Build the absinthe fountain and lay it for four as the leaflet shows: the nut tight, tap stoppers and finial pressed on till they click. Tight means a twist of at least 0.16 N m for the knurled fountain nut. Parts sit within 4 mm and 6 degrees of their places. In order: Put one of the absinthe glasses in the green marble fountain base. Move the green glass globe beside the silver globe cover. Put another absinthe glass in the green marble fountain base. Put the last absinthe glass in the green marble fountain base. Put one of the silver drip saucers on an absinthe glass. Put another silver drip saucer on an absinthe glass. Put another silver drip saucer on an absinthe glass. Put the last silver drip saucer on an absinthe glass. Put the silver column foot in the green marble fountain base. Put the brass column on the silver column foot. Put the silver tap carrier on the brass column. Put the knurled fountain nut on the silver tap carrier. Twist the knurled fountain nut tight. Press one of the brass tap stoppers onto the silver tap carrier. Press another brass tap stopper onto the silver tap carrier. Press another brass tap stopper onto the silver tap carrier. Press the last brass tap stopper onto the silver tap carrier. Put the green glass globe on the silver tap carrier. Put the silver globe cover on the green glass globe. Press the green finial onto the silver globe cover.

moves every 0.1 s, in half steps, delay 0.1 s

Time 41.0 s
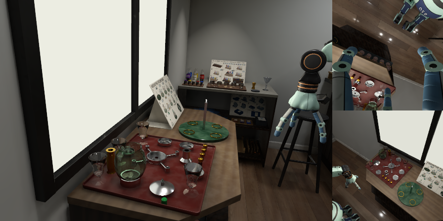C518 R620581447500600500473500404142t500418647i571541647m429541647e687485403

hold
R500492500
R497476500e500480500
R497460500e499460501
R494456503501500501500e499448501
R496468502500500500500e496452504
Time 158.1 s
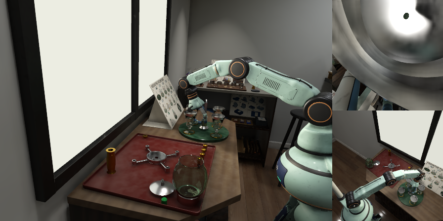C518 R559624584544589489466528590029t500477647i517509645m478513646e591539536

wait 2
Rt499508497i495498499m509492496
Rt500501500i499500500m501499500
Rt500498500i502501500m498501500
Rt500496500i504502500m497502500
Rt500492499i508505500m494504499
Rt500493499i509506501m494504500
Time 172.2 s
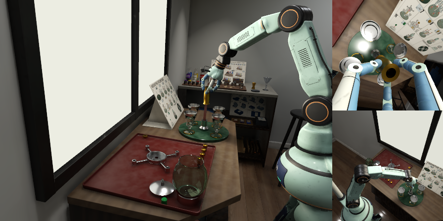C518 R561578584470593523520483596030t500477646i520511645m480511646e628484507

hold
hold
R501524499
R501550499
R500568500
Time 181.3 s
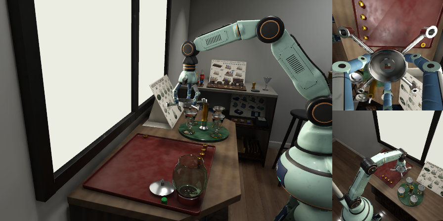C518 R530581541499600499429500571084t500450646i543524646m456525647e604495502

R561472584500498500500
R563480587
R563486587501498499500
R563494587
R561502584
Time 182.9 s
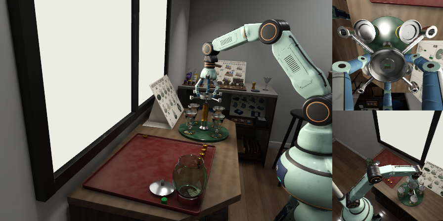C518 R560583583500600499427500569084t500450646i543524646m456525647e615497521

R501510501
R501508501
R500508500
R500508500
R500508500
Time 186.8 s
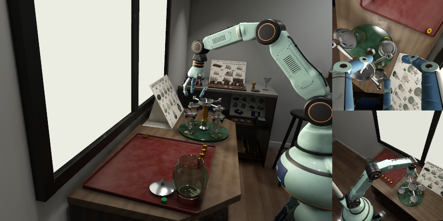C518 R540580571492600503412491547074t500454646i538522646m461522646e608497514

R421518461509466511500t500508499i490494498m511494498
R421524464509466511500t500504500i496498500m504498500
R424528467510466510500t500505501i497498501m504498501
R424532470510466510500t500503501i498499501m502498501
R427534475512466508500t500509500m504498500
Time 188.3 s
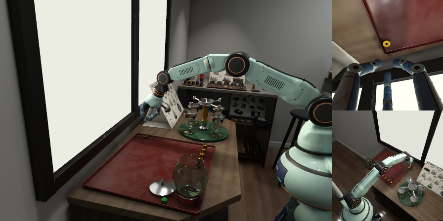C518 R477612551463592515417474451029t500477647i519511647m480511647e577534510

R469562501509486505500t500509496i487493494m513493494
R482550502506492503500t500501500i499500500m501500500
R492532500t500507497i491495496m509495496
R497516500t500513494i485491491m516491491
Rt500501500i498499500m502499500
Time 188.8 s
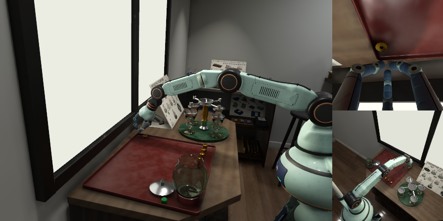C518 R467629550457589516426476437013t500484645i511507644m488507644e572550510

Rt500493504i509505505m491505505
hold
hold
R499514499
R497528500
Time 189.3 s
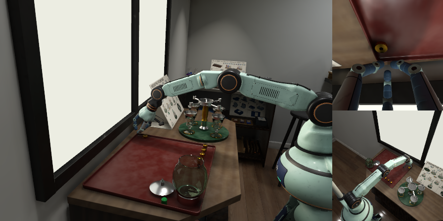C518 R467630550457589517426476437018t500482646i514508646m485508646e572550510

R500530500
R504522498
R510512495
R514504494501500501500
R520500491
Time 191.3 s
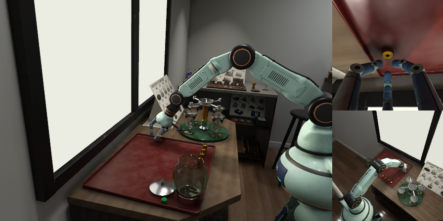C518 R491632540458589517424476439026t500479647i518511647m482511647e581522506

R506500497482526481500t500495500i505503500m495503500
R507500498481526479500t500495500i505503500m495503500
R504498498484526479500
R504500498485526478500
R504500498484526476500
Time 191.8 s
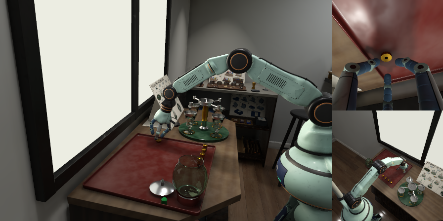C518 R493631539477597509409482462042t500471647i525514647m475515647e578528507

R506500500485524478500
R507500498488522478500
R508500497491518483500
R506504497495510490500
R501504499
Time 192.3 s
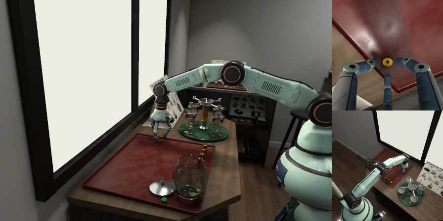C518 R495631538498600500401498483043t500470647i526515647m474515647e574541509

R500504500
hold
hold
R499512499
R499522499500498500500t500505500i496497500m504497500
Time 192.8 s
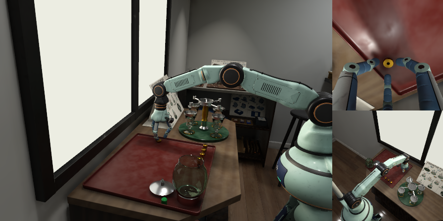C518 R495632538499600500401499485043t500470647i526515647m474515647e573543509

R499526499
R499524499t500505500i496497500m504497500
R500516500t500504499i495497498m505497498
Rt500501500i499500500m501500500
hold
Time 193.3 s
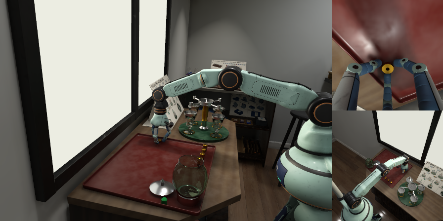C518 R495637538499600500401499484031t500477646i520511646m480512646e573547509

Rt500504501i497499501m503499501
Rm504498500
Rt500505500i496498500m504497500
Rt500505500i495497500m504497500
Rt500501500m500499500
Rt500507497i492495496m508495496
Rt500513493i486492491m515491491
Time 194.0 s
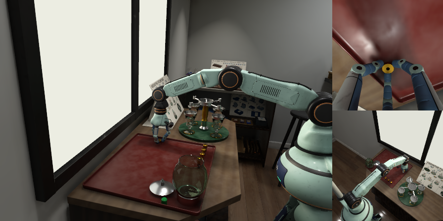C518 R495637538499600500401499484024t500481648i517510648m482510647e573546509

hold
Ri487493493
Rt500511495
hold
hold
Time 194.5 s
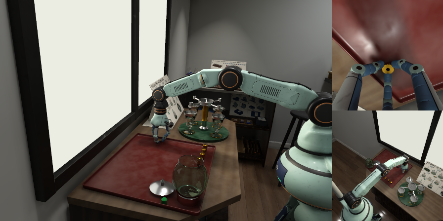C518 R495637538499600500401499484021t500483646i516509646m483510646e573547509

R503472503500496500500
R509442505500492500500
R519420512500484500500
R529412519500474500500
R536412526500468500500i485493493m515490492
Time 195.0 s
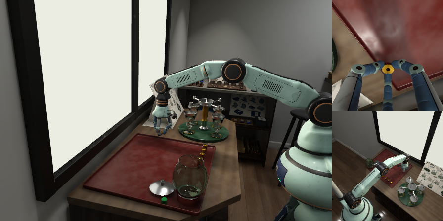C518 R498624540499600500403499474021t500483646i516509646m483510646e575538509

R542416531501464499500i486494493m514491492
R545422531501464499500t500512494i484493492m516490491
R546428533499464499500t500514493i482492490m518488489
R546432533499464499500t500515493i481490489m520487488
R548438534501466499500
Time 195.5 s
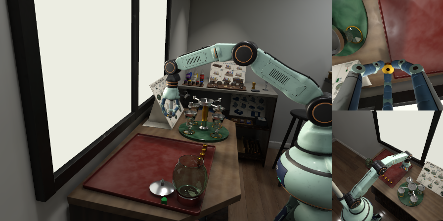C518 R510603549499600500417499444021t500483646i516509646m483510646e585520511

R548442534501466499500
R549444535500464497500t500512494i484493492m518489490
R552448538500464497500t500511495i486494493m516490491
R556452539500464500500t500513494i484493492m518489490
R561458541500464500500t500514493i482491490m520488488
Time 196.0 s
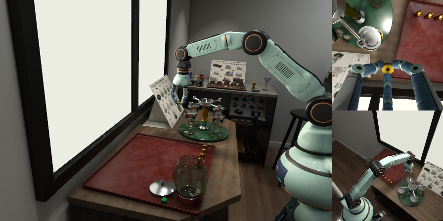C518 R523588558499600500440499420021t500483646i515509646m483510646e595508513

R562462542500464500500t500515493i481491490m521488488
R566470546501464499500
R574478547500466497500
R577486550500466497500
R578494551500466500500
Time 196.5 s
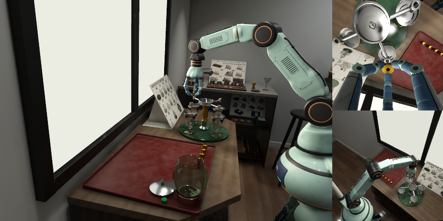C518 R542579571499600500470499405021t500483646i516509646m483510646e606500516

R574504547500470500500
R565512542501474499500
R551522534501482499500t500512494i483493491m518489489
R536526523501490499500t500509496i486495494m515490492
R519520512
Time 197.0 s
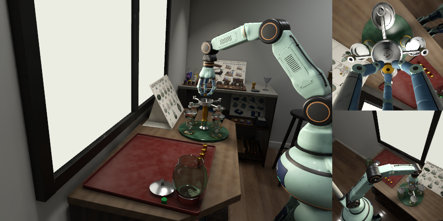C518 R559582582499600500493500400021t500483646i516509646m483510646e615496519

R506512503
R500504500i486494493
hold
hold
R500502500
R500504503
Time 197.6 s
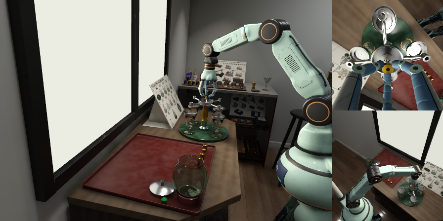C518 R561585583500600500494500400021t500483646i516510646m483510646e615496520

R502508504
R502510504
R501510501
R500510500
R500510500
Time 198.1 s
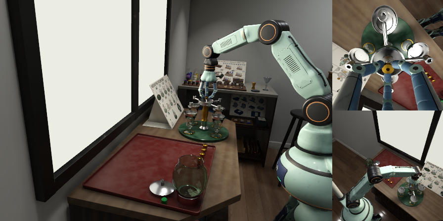C518 R561587584500600500494500400021t500483646i516510646m483510646e615497521

R500508500
R500508500
R500510500
R500510500
R500508500
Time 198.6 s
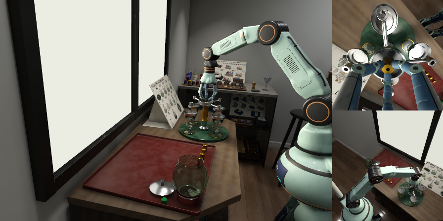C518 R561590584500600500494500400021t500483646i516510646m483510646e614498522

hold
Rt499512495i484494492m518490490
Rt499513494i482493491m520489489
Rt499515493i481491489m522488487
R500502500500510500500t499515493
R500502500500550500500t499515493
R500502500500590500500t499514493m521488488
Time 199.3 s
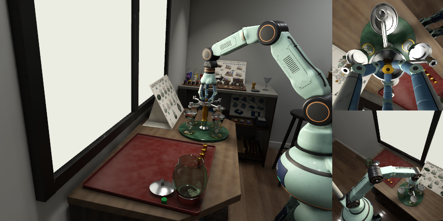C518 R561590584499600500491500400021t500483646i516509646m483510646e614498522

R500502500500608500500
R499502501499610501500t499514493i480493489m520487487
R499502501499612501500
R499502501500612500500
R499502501500612500500
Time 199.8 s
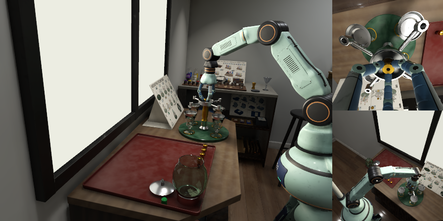C518 R561590584499600500414499449020t500483646i516509646m484511646e614498522

R499502501500612500500
R497502503500610500500
R497502503500610500500
R499502504501614501500t499514493i478494489m519486488
R499502504501614501500
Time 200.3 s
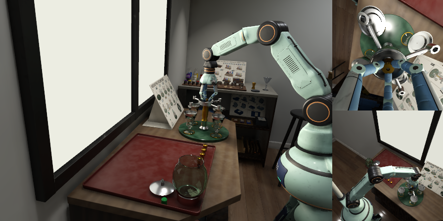C518 R561590583500600500412500547020t500483646i517508646m484511645e614498522

R499502504499610501500
R500502506499612501500
R502502504500610500500
R502502504501610501500
R502502504501612501500
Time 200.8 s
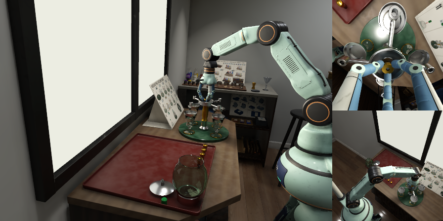C518 R561590583500600500497500600021t500482646i516509646m484509646e614498522

R503502503500612500500i479495490
R503502503500612500500
R503502503500612500500
R503502503500612500500
R503502503500612500500
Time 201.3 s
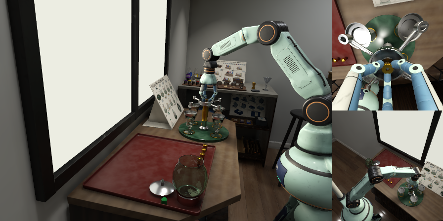C518 R560590584499600500584501554020t500482646i515509646m483509646e614498522

R504502501500612500500
R503502500500608500500
R503502500500604500500
R503502500500590500500
R503502500499552499500
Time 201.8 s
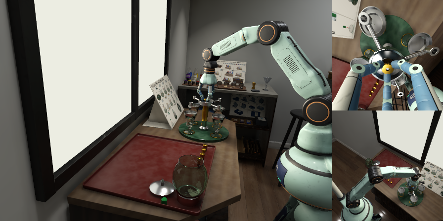C518 R561590584499600501590501457021t500482646i515509646m483509646e614498522

R500502500499518499500
hold
hold
R501502499500498500500t499511495i486495493m515492492
R501502499500494500500t500503498i496499498m505498498
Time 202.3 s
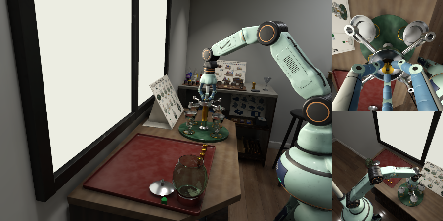C518 R561591584499600500578500438021t500482646i515509646m483509646e614498522

R501502499500480500500t500499500i501501500m499501500
R501502499500462500500t500497500i503502500m497502500
R500502500500434500500t500495500i505503500m496503500
R500502500500406500500t500494500i506503500m495504500
R500500500501394499500t500495500i505502501m497503501
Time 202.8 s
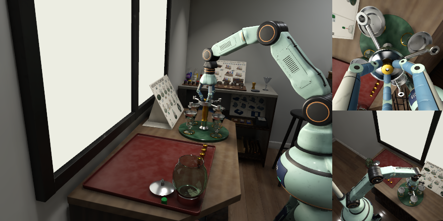C518 R561591584499600500596501472030t500478646i518512646m479511646e614498522

R500498500501392499500m499501501
R500498500500392500500
R500500500500392500500
R500500500500392500500
R500500500500390500500
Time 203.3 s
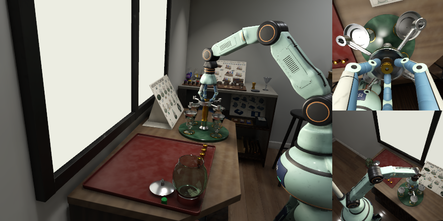C518 R561591584499600500574500567037t500474647i522513647m477513647e614498522

R500500500500392500500
R500500500500392500500
R500500500501394499500
R501500501501394499500
R500500500499390499500
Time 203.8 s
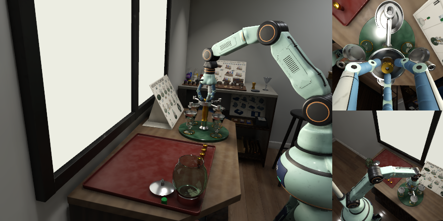C518 R561591584499600501482499598037t500474647i522513647m477513647e614498522

R500500500499392499500
R500500500500392500500
R500498500500392500500
R500498500500394500500
R500500500501392499500
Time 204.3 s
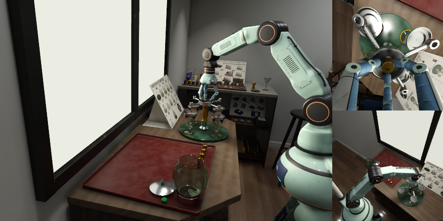C518 R561590584499600500407499536037t500474647i522513647m477513647e614498522

R500500500501392499500
R500500500500390500500
R500500500500392500500
R500500500500392500500
R500500500500392500500
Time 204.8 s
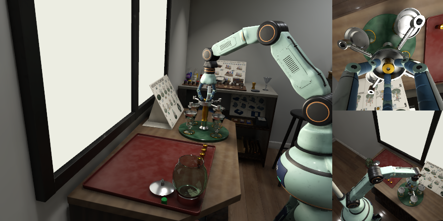C518 R561590584499600500420499440037t500474647i522513647m477513647e614498522

R500500500501392499500t500505500i496497500m505497500
R500500500501392499500
R500500500500392500500t500505500i496497500m505497500
R500500500500390500500t500505500i495497500m506497500
R500500500500398500500t500505500i495498500m506497499
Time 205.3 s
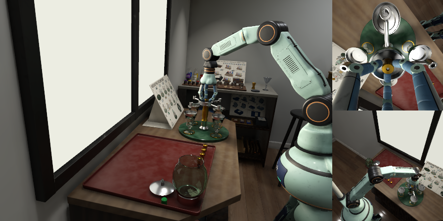C518 R561590584499600500510500400027t500479647i519510647m481510647e614498522

R500500500500438500500t500505500i495498500m501500499
R501500501500478500500t500503498i495497497m507498496
Rt500509495i488492492m516494492
Rt500511494i486490491m519492491
R500500500500508500500t500512494i485489491m521492490
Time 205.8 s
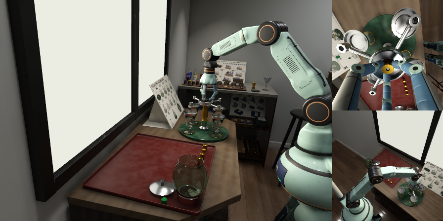C518 R561591584499600500546500411022t500482646i516510646m482508647e614498522

R501498499500546500500t500513494i483488490m522491489
R503498500500586500500t500514493i480487488m523490487
R501498501500606500500i480489488m522490488
R501498501500610500500
R501498501500612500500
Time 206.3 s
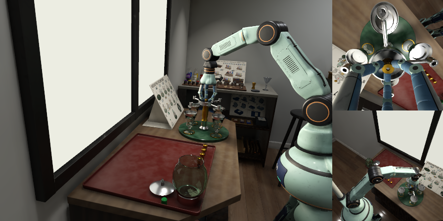C518 R561591584500600500494500400021t500482646i517509646m484509646e614498522

R500498500500612500500
R500498500500610500500
R500498500500610500500
R500498500500610500500
R500498500500610500500
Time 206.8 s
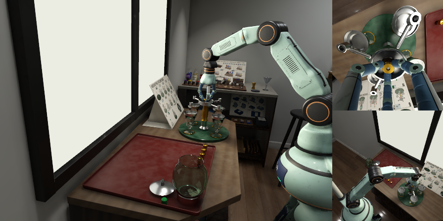C518 R561591584500600500407500464021t500482646i517508646m485509646e614498522

R500498500501610501500
R500498500501610501500i478490488m520490489
R500498500499612501500
R499498501499612501500
R499498501500610500500
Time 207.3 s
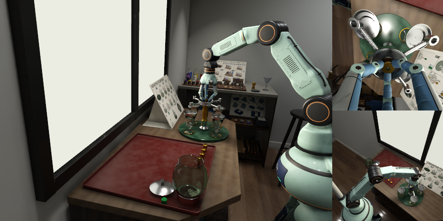C518 R561591584499600500422500562021t500482646i517508646m485508646e614498522

R499498501500610500500t500515493i477491487m519490489
R499498501500610500500
R500498503501612501500
R500498503501608501500
R500498503500610500500
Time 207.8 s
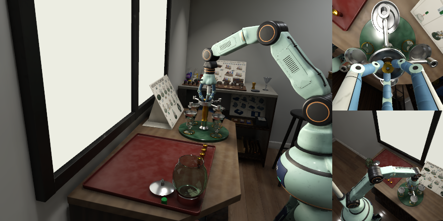C518 R561591584500600500503500600021t500481646i517508646m484507647e614498522

R500500503500610500500
R500498503501612501500
R500498503501610501500
R500498503500612500500i479490488m521492488
R502498504500610500500
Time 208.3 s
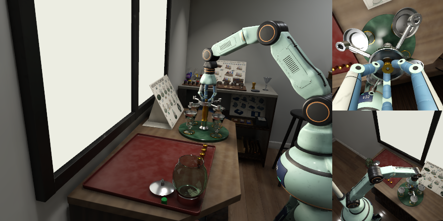C518 R561591583499600500592500539021t500482646i516509646m484507647e614498522

R502500504500610500500
R503498503500610500500
R503498503500602500500
R503500503500572500500
R501498501500538500500
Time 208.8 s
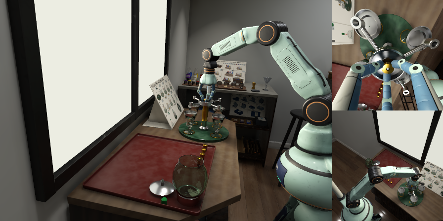C518 R560591584499600500584500445021t500482646i516509646m483508647e614498522

R501498501501514499500
hold
R504498501500500500500
hold
Ri479489488m522492488
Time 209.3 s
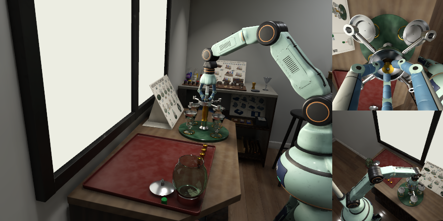C518 R560591584500600500577500437021t500482646i516509646m483508647e614498522

R500500500500500500500
hold
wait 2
R503498500500496500500t500512494i482490490m519493490
R504498501500492500500t500505498i492496497m508497497
R504498501500480500500t500499500i501500500m500501500
